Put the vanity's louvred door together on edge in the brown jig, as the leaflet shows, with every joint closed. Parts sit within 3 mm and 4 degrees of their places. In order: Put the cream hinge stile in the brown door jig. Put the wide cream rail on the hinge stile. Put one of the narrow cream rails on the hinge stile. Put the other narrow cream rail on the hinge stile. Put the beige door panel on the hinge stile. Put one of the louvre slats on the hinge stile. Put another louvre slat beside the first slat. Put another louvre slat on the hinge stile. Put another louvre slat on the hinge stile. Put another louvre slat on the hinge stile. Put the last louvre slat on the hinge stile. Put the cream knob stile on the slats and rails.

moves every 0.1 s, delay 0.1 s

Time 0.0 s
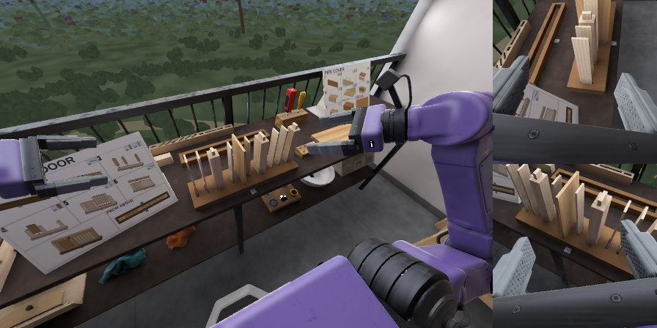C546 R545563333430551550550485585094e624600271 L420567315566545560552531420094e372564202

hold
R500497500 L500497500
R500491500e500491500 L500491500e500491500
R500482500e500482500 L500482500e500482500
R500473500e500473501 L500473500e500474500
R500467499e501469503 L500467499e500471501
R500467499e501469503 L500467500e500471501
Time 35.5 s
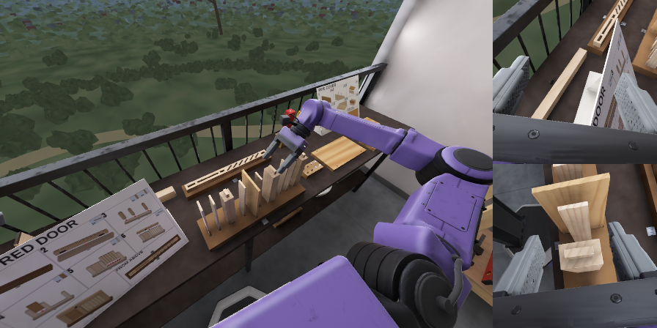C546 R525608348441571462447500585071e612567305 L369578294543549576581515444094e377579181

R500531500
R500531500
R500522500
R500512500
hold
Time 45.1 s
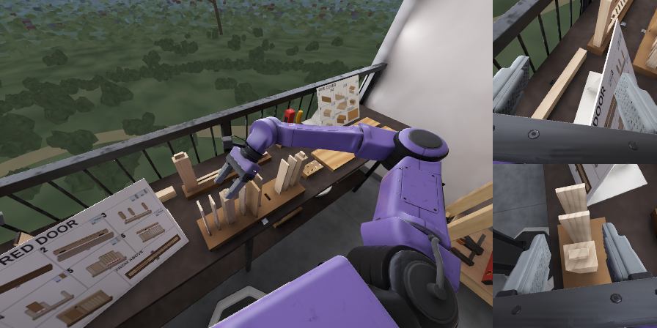C546 R484608322440570462446500584058e597565319 L369578294543549576581515444094e377579181

R501510500
R501521500
R501530501501501500500
R501531501
R501522501
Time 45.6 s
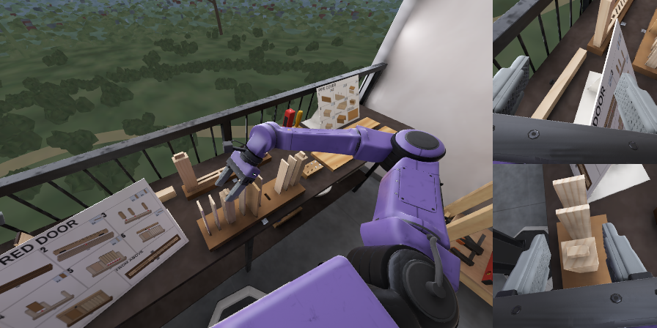C546 R484613322440570462447500585058e597567319 L369577294543549576581515444094e377579181

R500512500
hold
hold
hold
R501500500500500500460
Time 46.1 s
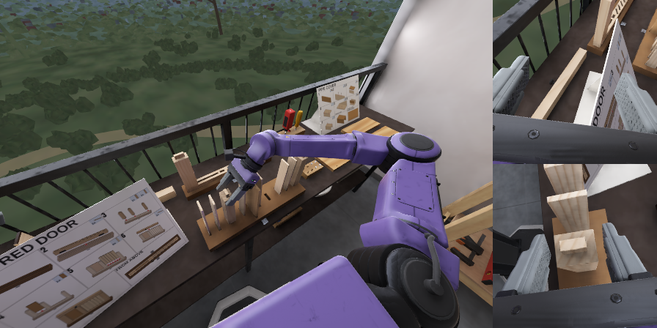C546 R484619322440571463447500585058e597568320 L369577294543549576581515444094e377579181

R501500500500500500460
R501500500500500500460
R500500500500500500490
R500498500500500500490
R500489500500500500490
R499478502500501500500
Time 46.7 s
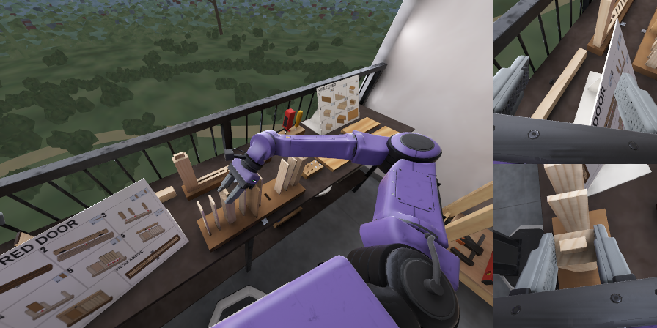C546 R484618322440571463447499585041e597569319 L369577294543549576581515444094e377579181

R493467510500505500500
R487462521500510500500
R479470533500516500500
R476482541500520500500
R479494542500523500500
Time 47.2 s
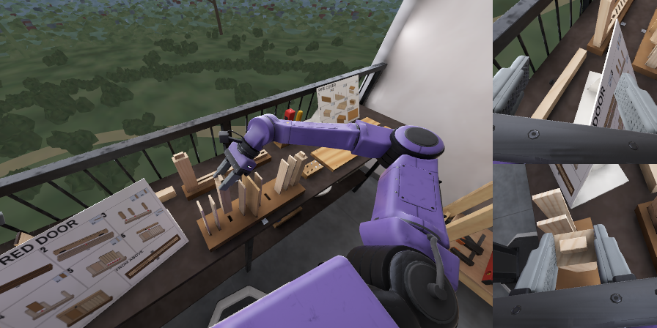C546 R479606330436571470458500591041e595564320 L369577294543549576581515444094e377579181

R485498539500525500500
R493500534500526501500
R498500530501526501500
R501500528501526501500
R501500527501525500500
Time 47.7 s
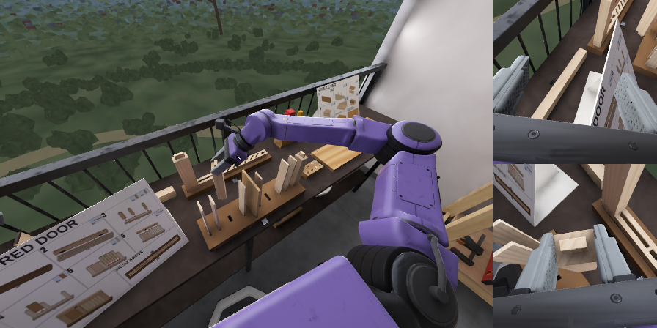C546 R475606345429571494492500600041e592562321 L369577294543549576581515444094e377579181

R501500527500525500500
R501500526500525500500
R502500526500525500500
R503500526500525500500
R504499526500525500500
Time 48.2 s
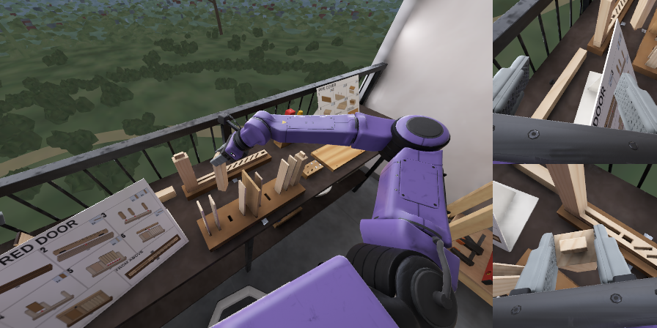C546 R475606356432571519527500596041e592558320 L369577294543549576581515444094e377579181

R503499526500526500500
R503500526500526500500
R504500527501526500500
R504500526501525500500
R503499527501525500500
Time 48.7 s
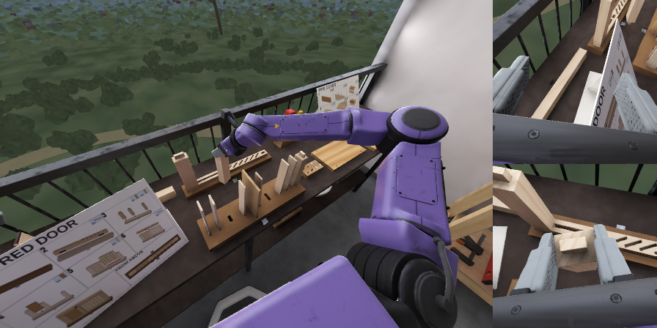C546 R476606367443571542559500581041e588553321 L369577294543549576581515444094e377579181

R496500534500525500500
R488501540500524500500
R483502540500520500500
R483501533500515500500
R488501521
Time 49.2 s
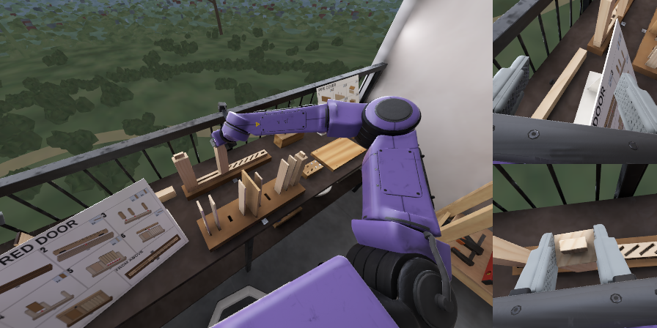C546 R473607381459571558582500557041e576550325 L369577294543549576582515444094e377579180

hold
hold
R501499500
hold
hold
R500501500
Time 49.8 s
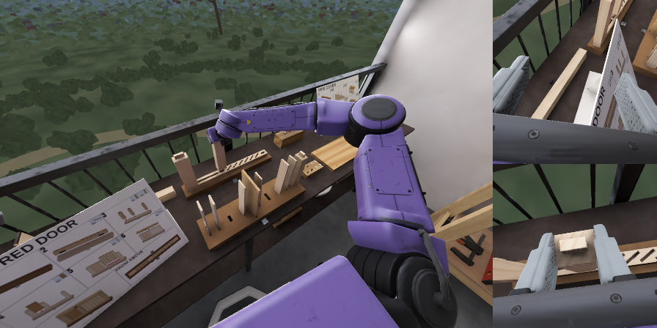C546 R471607385462571560585500553041e569550326 L369577294543549576581515444094e377579181

R500502499
R500505499
R500506499
R500507500
R500507500
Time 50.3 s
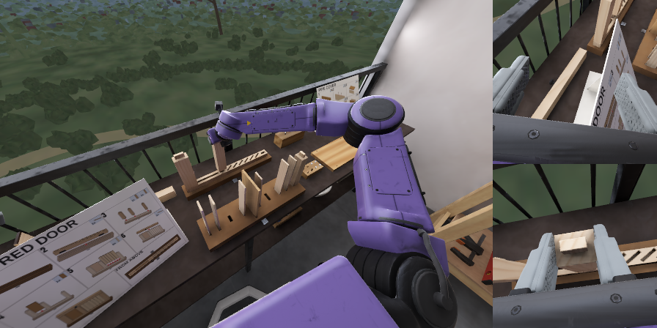C546 R471608385462571560585500553041e569551326 L369577294543549576581515444094e377579181

R500507500
R500507499
R500507500
R500507500
R500507500
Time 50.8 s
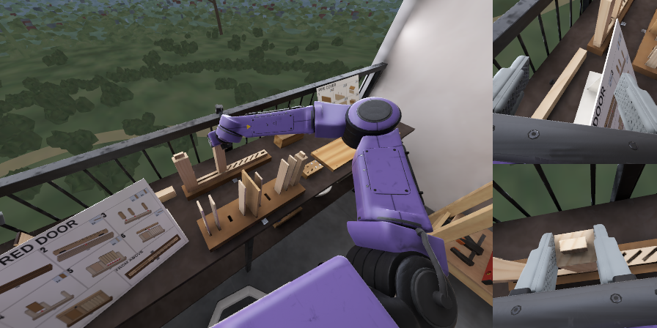C546 R471612385462571560585500553041e569552327 L369577294543549576581515444094e377579181

R500506499
R500504499
hold
R500502500
hold
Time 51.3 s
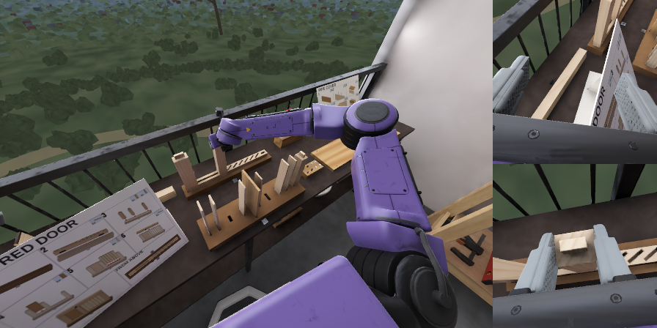C546 R471613385462571560585500553041e569553327 L369577294543549576581515444094e377579181

hold
R500501500500500500517
R500499500
R500486500
R501472500
R508463498500495500500
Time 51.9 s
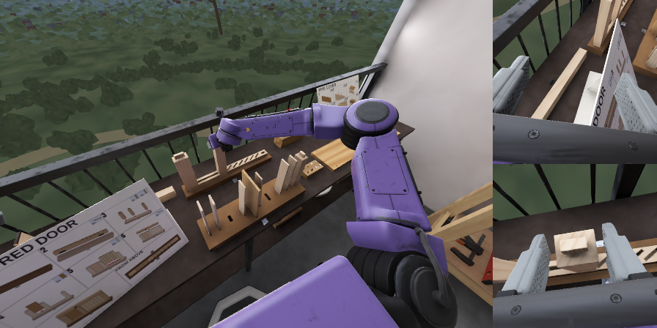C546 R471613385462571560585500553058e569552327 L369577294543549576581515444094e377579180

R517464497500490500500
R526475495500483500500
R533488494500479500500
R536497493499477500500
R538501493499476500500
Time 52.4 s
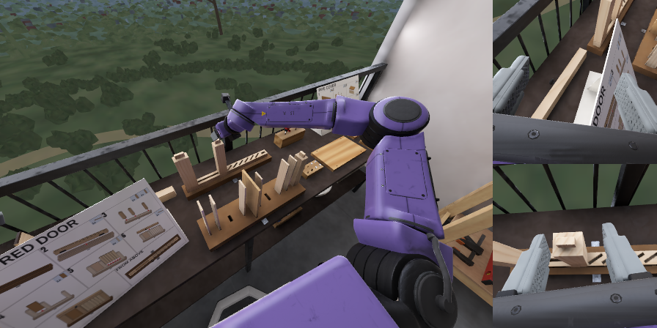C546 R479601383452571552573500568058e584552322 L369577294543549576581515444094e377579181

R537502492500475501500
R538503492500475501500
R538503491500475501500
R539503491499475500500
R539503491499475500500
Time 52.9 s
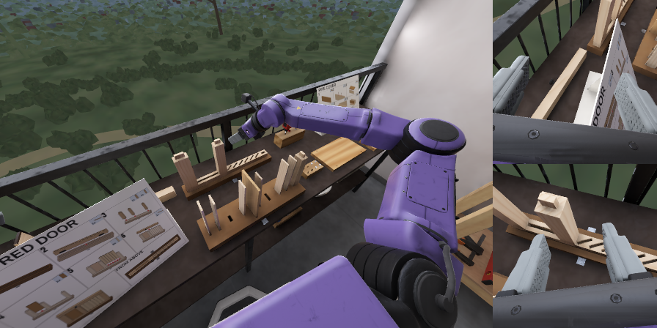C546 R493601380438570535549500587058e598559317 L369577294543549576581515444094e377579181

R539502491499475500500
R540502491500475500500
R540502491500475500500
R541502491500475500500
R541502491499475500500
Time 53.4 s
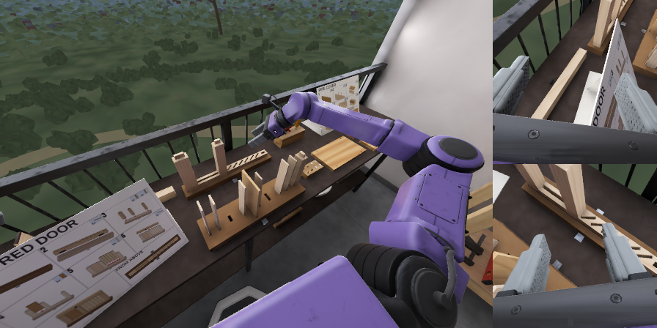C546 R511602376430571510513499599058e608566310 L369577294543549576581515444094e377579181

R541503491499475500500
R541503491499475500500
R541503491499475500500
R542502491499475500500
R542502491499476500500
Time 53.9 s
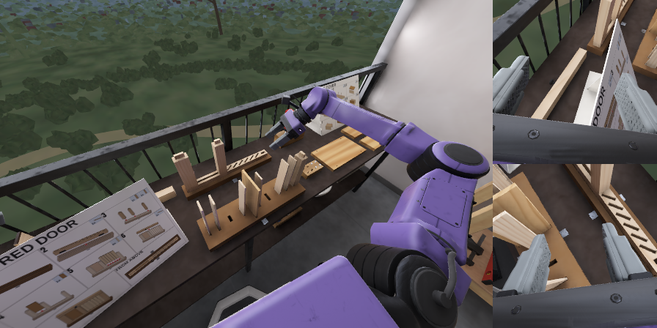C546 R528603373431570485478499598058e609567309 L369577294543549576581515444094e377579181

R544503491499476500500
R550506491499478499500
R555509491500482499500
R551511493500488499500
R541510494
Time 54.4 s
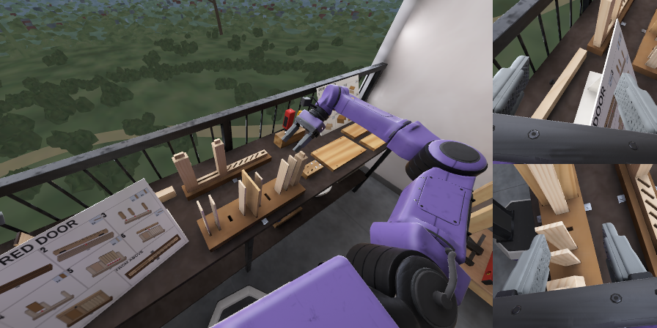C546 R546605369438570466451499587058e609566309 L369577294543549576581515444094e377579180

R525508496
R513505498499499499500
hold
hold
hold
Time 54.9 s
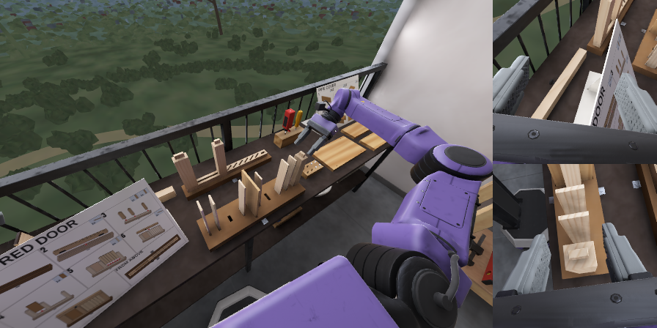C546 R556607368440570463447499585058e610567307 L369577294543549576581515444094e377579181

hold
R500511500
R500522500
R500531500
R501531500500501500500
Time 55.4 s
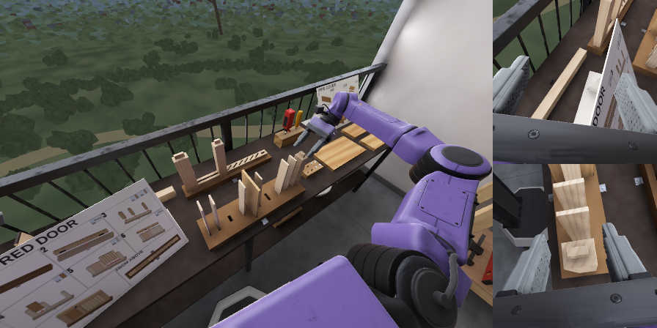C546 R557612368440571462446500584058e610568308 L369577294543549576581515444094e377579181

R501523500
hold
hold
hold
hold
R500500500500500500460
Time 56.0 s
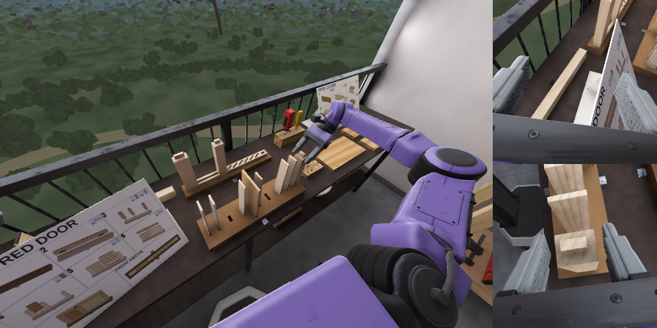C546 R557619368440571463447500585058e610570308 L369577294543549576581515444094e377579181

R500500500500500500460
R500500500500500500460
R500500500500500500490
R500494500500500500490
R500484500500500500490
R497472506500502500500
